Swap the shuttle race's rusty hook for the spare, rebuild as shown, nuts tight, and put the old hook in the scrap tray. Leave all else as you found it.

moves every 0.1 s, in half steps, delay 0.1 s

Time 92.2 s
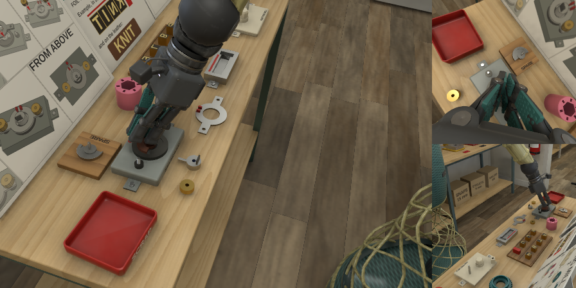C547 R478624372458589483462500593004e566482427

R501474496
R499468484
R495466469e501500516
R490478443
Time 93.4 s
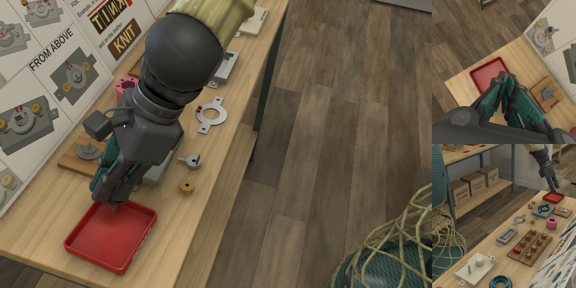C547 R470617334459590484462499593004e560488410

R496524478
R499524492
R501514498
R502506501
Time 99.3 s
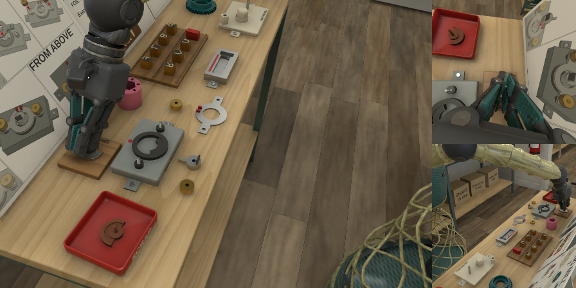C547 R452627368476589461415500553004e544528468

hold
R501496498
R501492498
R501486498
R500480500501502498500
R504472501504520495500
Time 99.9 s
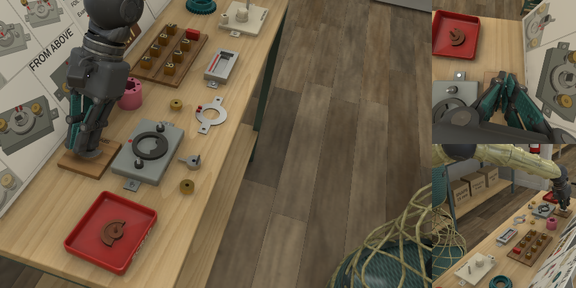C547 R452625368476589461415500553004e545526468

R510464503507540490500
R526462502510556490500e527404436
R541466505511568488500
R552480510511574491500
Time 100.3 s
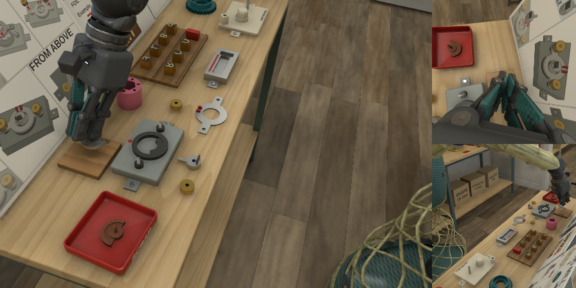C547 R455619368472591471432503574004e549513460

R559490514511576495500
R559494514508574499500
R555494513508574503500e559414355
R546498511507570508500
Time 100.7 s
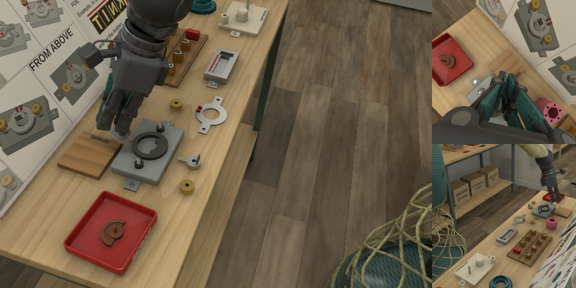C547 R467617371466594494482500598004e560488434

R537502510505566511500
R531506505503562512500
R522510504503552512500
R515516503503540512500e527506396
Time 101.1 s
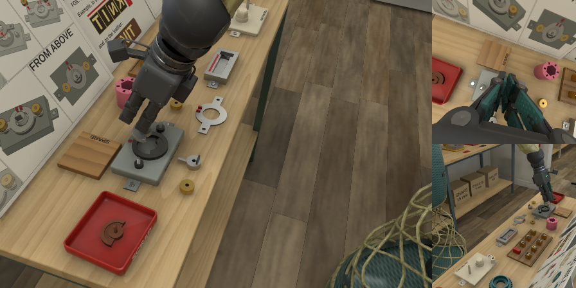C547 R476617373461591515532499595004e572477402

R508516503502520507500e512510442
R502514501
hold
hold
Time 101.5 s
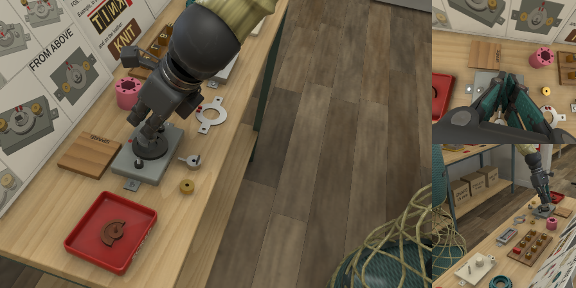C547 R478620374460589523549499587004e576479387

R501500498
hold
hold
hold
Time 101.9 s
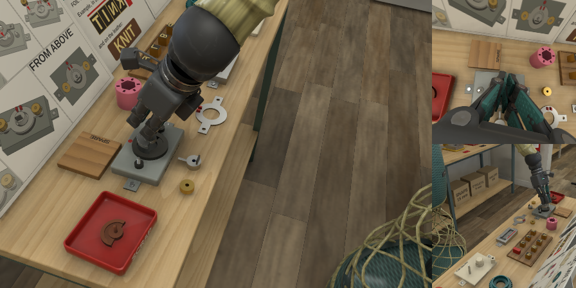C547 R478621373460589523549499587004e575479387

R501506498
R501512498
R501512498
R501508498
R502506501
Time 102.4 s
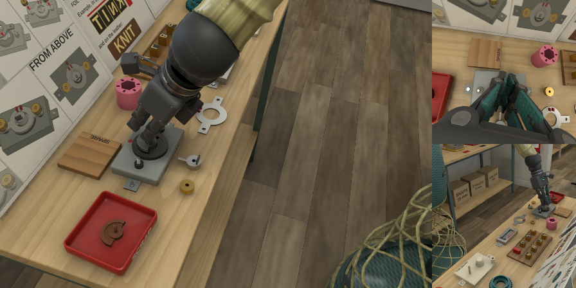C547 R478623373460589523549499587004e575480385

R500508500
R500508500
R500508500
hold
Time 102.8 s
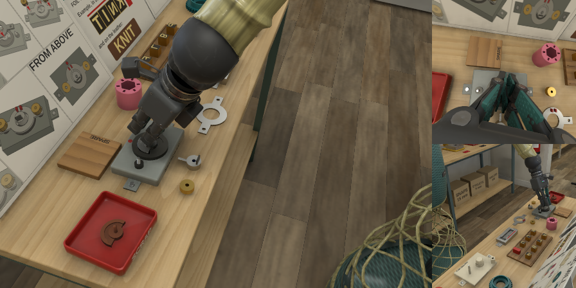C547 R478625373460589523549499587004e574482384

R501502498
hold
hold
R500500500500500500534
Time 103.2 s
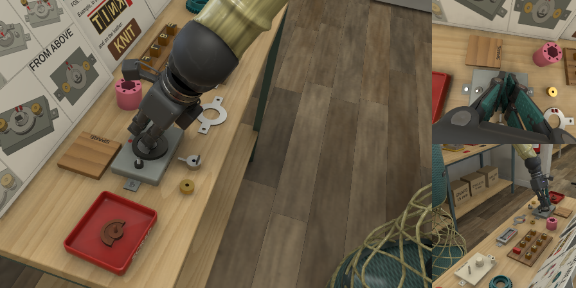C547 R478625373460589523549499587004e574482383

hold
hold
hold
hold
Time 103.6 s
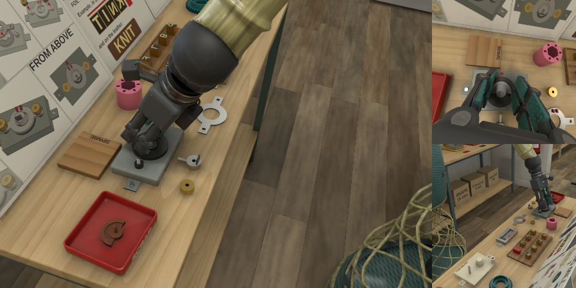C547 R478626373460589523549499587040e574482383

hold
R500494500
R500490500
R501484498
R503480502500496500536
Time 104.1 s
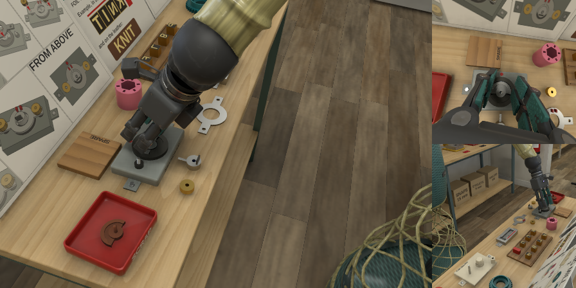C547 R478625373460589523549499587040e574481384

R515480513504480491500
R529482528511460478500e484478614
R541492542514442471500e477484651
R548500550514430468500e478496667
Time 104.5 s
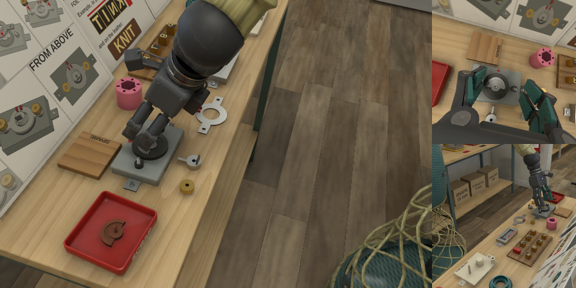C547 R481620376463591521534492594076e574477397

R552500550514426468500e482508670
R556500553511426468500e487518671
R559502555508424469500e492530670
R556502556504420471500e498540666
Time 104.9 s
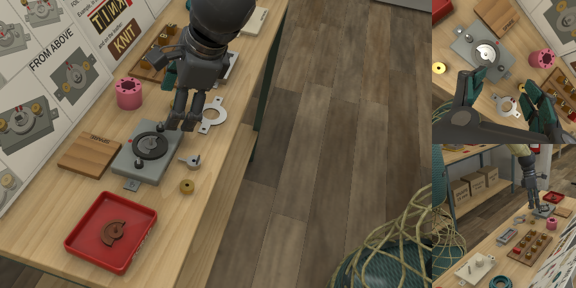C547 R494620389478597512470481593076e570480442

R554506552501418471500e498554659
R547516544500414473500e493570646
R537528534496416475500e486580621
R522534521495434479500e481570580
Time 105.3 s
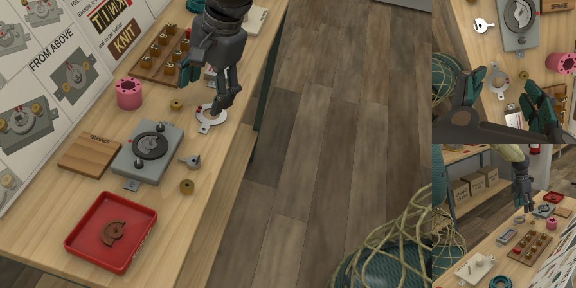C547 R504622398490599505422489562076e570489467

R511532508495454486500e480554545
R506522499498478493500e485530517
R501512498e492510501
R500506500e496504499
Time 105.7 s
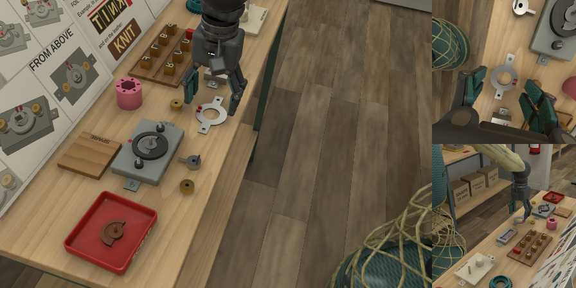C547 R507628401500600500405500530076e566501479

R500502500500500500500
hold
R501500498
hold
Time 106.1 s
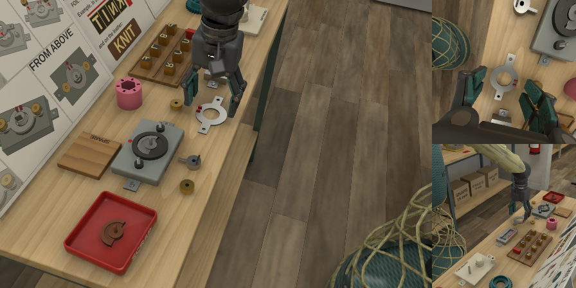C547 R507629401500600500405500530076e566501479

hold
R500504500
R500510500
R501516498
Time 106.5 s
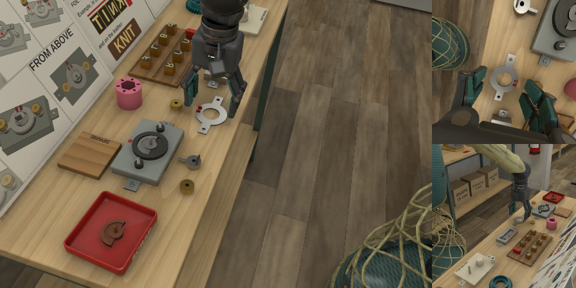C547 R507629401500600500405500530076e566501478

R501518498
R501518498
R501516498
R500514500
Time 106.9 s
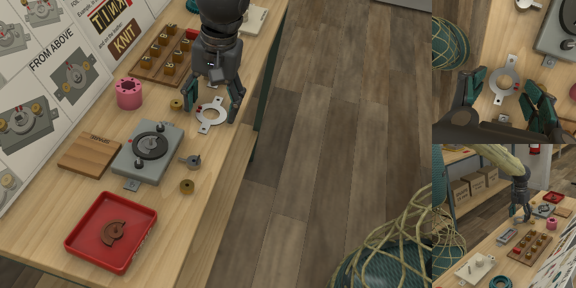C547 R507633401501600500405501530076e564502477

R500508500
hold
hold
R501500498500500500481
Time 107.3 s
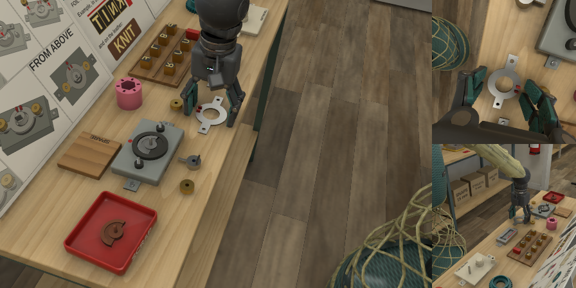C547 R507635401500600500405500530076e563503476

hold
hold
hold
hold
R498498499500500500494
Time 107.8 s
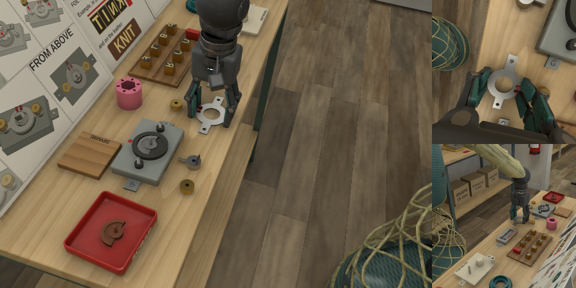C547 R507636401500600500405501530061e563503476

hold
hold
hold
R501494498
R501490498
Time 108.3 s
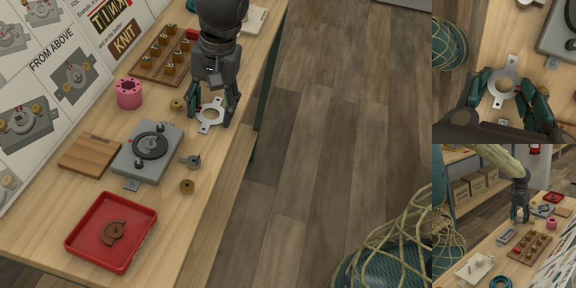C547 R507636401501600500405501530061e563503476

R500484500
R500478500e510494507
R498464496e513492509
R491452489e513486502
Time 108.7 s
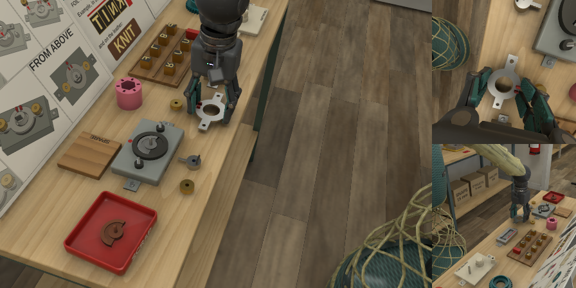C547 R507632401500600500405500530061e565502477

R474448471e500486483
R460456453e484492464
R448474440e469502448
R439488434e459512438
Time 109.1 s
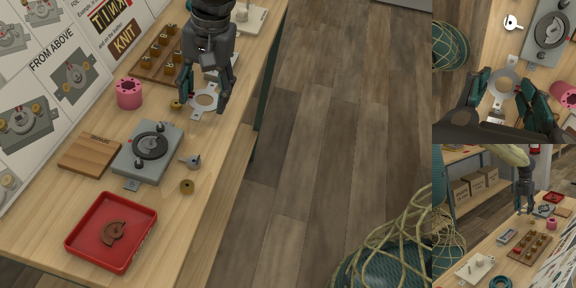C547 R501622395501600500405501530061e565499474

R437498434e457516434
R440500436e460518436
R450500444500498503500e467518446
R458500452
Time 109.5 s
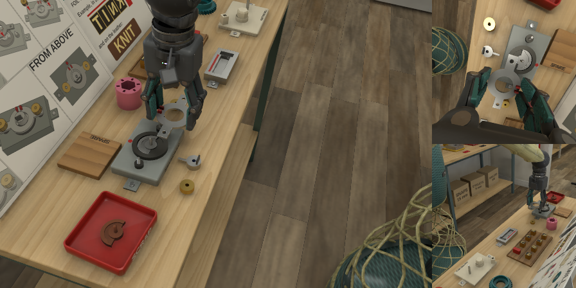C547 R486621380501600500405501530061e553504457

R467504464499500502500
R477510474
R489512487
R497510498
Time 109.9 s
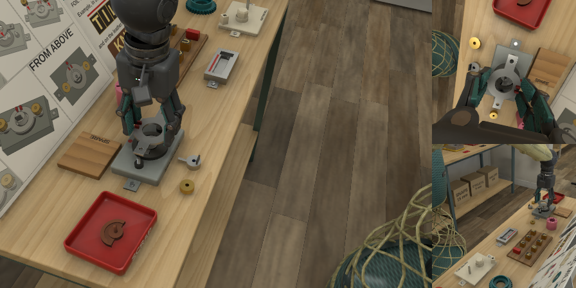C547 R480622373501600500404501529061e550506451

R500506500
hold
hold
hold
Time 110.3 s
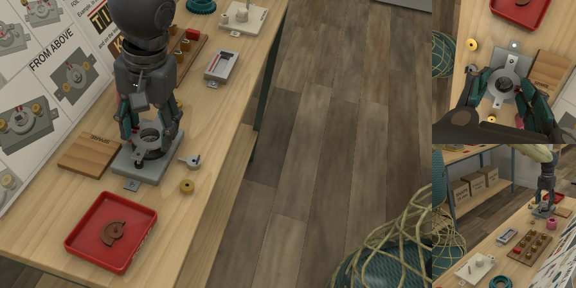C547 R480624372500600500404500529061e549507450

hold
R500504500
R500508500
R501510498
R501508498
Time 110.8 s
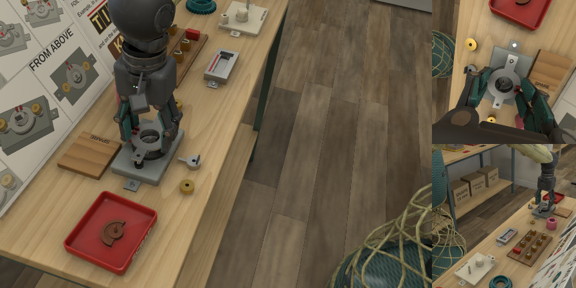C547 R480625372500600500404500529061e549507450

R502510501
R502514501
R501516498
R501512498
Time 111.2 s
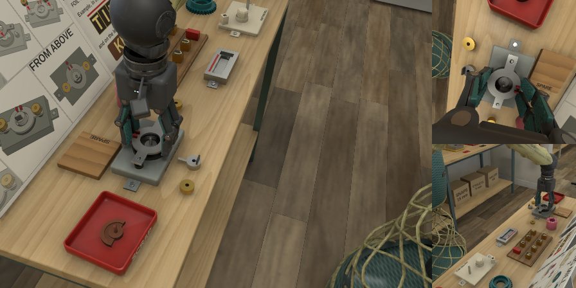C547 R480627373500600500404500529061e548508450

hold
hold
R500502500500500500515
hold
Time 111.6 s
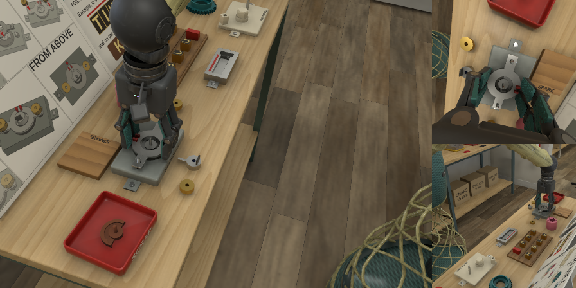C547 R480629372500600500404500529061e548509449

hold
hold
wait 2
R501496498
R501492498
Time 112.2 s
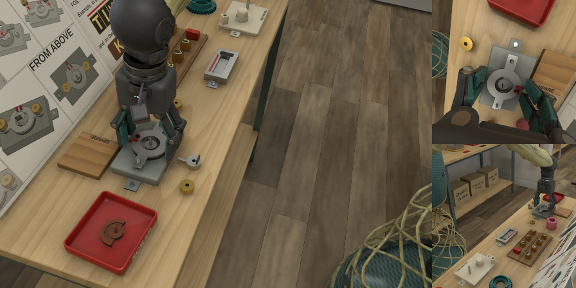C547 R480629372500600500404500529076e548509449

R501488498
R500486500
R500480500e504496508
R502476504500496500467
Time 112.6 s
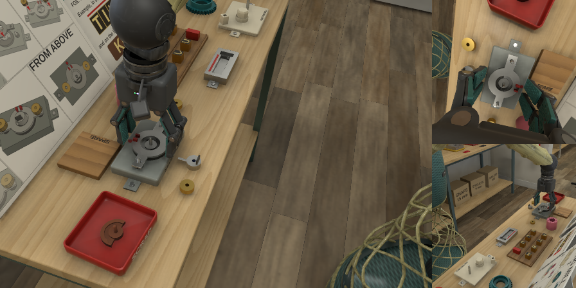C547 R480626372500600500404500529076e549508450

R505472516500482500500
R510470534500464500500
R518480560500446500500
R524494582500434500500e524522599
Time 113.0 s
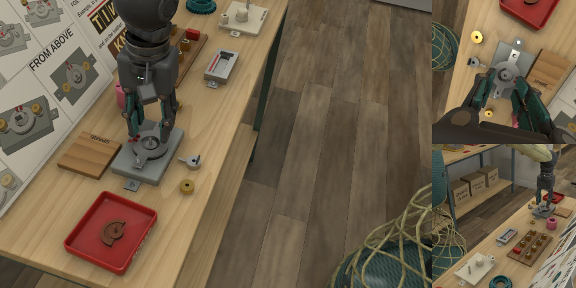C547 R481621376500600500401500516043e551507456

R524500592500430500500
R524502589501430498500
R523508576501430498500
R520514561501432498500e521538573
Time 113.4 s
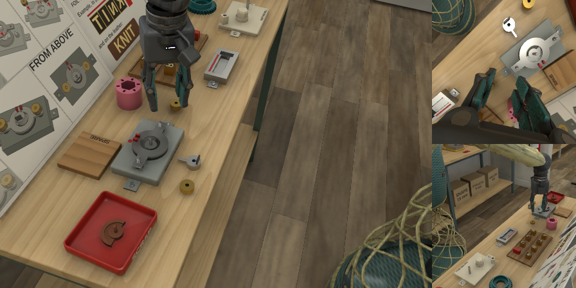C547 R486621395500600500407500464043e558512477

R512524541501444498500
R505532521501460498500
R502528504500478500500
R501516498500494500500
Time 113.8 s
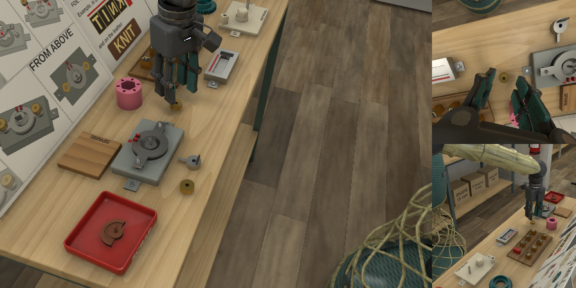C547 R489626405500600500430500428043e560519488

hold
hold
R501500498
hold
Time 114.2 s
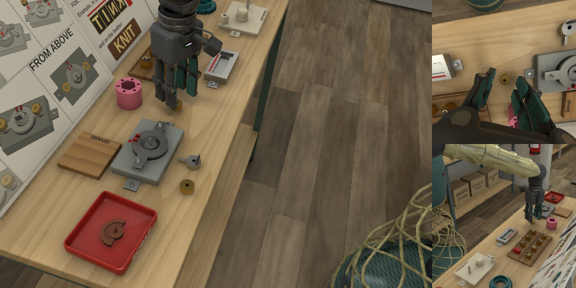C547 R489628405500600500432500426043e560520488

hold
hold
R501506498500500500492
R500512497
R500516497
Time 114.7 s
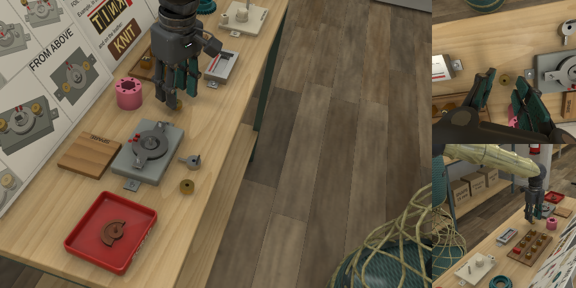C547 R489629405500600500432500426036e559520488

R501518498
R501518498
R501516498
R500512500
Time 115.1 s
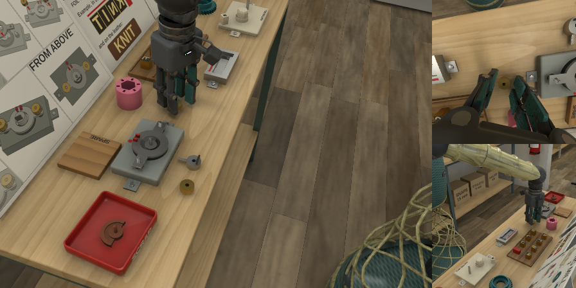C547 R489632405500600500432500426035e558521487

R500508500
hold
hold
R501498498500500500465
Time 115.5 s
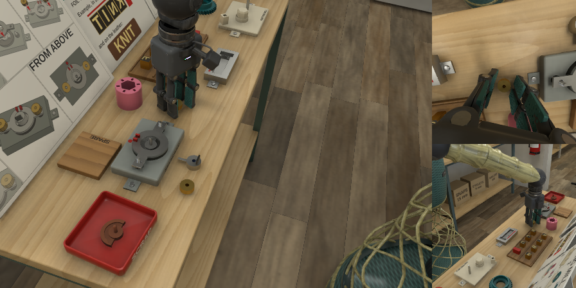C547 R489635405500600500432500426035e557522487

hold
hold
hold
hold
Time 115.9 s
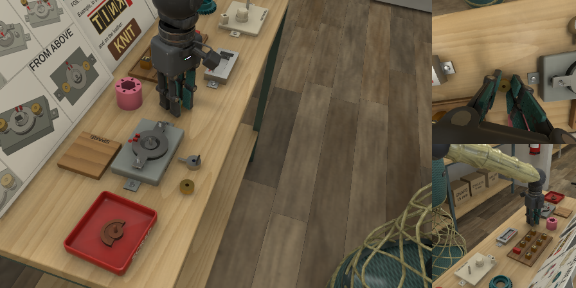C547 R489634405500600500432500426021e557522487

hold
R501496498
R501492498
R501486498
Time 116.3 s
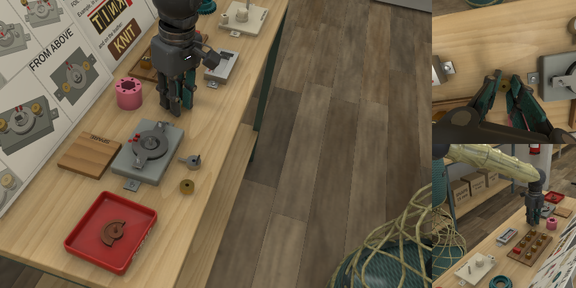C547 R489634405500600500432500426021e558521487

R500478497500496500500e505498506
R499460494500480500500e509496509
R497444488500462500500e506494505
R489442460500442500500e493492485
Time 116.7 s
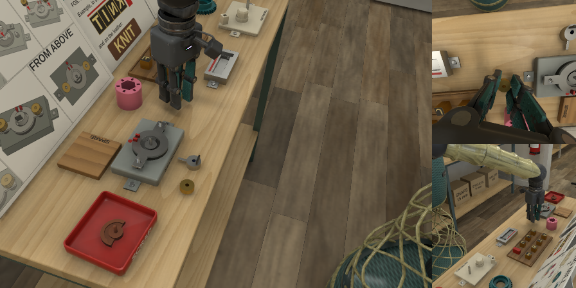C547 R489627404500600500441500419021e559521488

R484452434500430500500e477496461
R480474421501424498500e466504448
R481494427500426500500e464514451
R486510445497440500500
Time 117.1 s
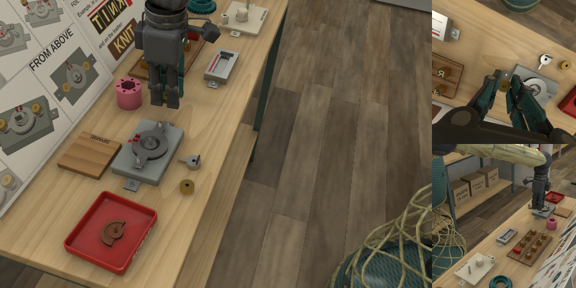C547 R485619390501600501490501400021e555520481

R492520467497458500500
R497520483499478502500
R499514494
R500506500500498500500
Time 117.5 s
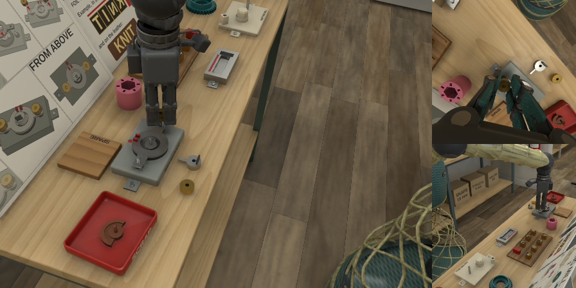C547 R483623384500600500517500401021e550523475

hold
hold
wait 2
R501502498
hold
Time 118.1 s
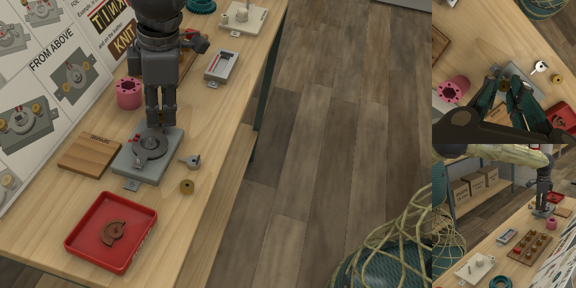C547 R483623384500600500518500402021e549524475

R501504498
R501506498
R500510500
R500510500
